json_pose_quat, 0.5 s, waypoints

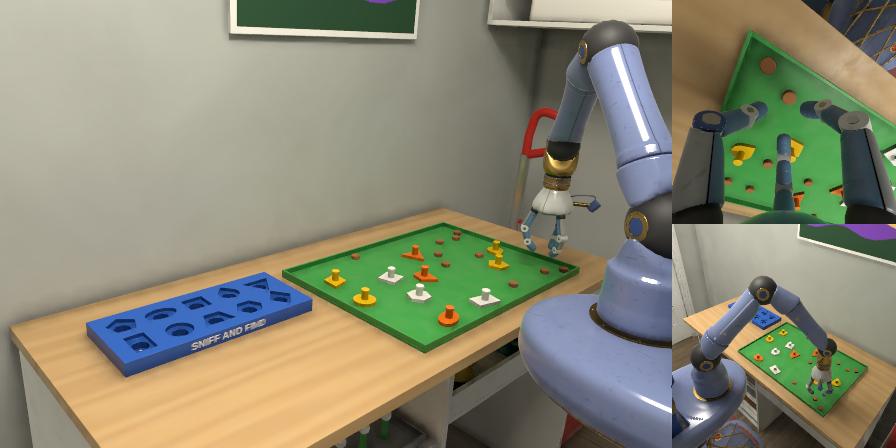R 387 -325 70, 0 -1 -100, 1 100 -1, 42, tips 0 -29 146, 25 14 146, -25 14 146. Base. Camera -195 970 553, 67 -67 -32, -69 -72 5
{"arm": {"position": [0.387, -0.325, 0.070], "rotation": [0.002, -0.007, -1.000, 0.004], "gripper": 0.042, "thumb": [0.000, -0.029, 0.146], "index": [0.025, 0.014, 0.146], "middle": [-0.025, 0.014, 0.146]}, "base": [0.000, 0.000, 0.000]}

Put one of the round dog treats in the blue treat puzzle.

{"arm": {"position": [0.380, -0.321, 0.050], "rotation": [0.002, -0.011, -1.000, 0.004], "index": [0.025, 0.014, 0.147], "middle": [-0.025, 0.014, 0.147]}}
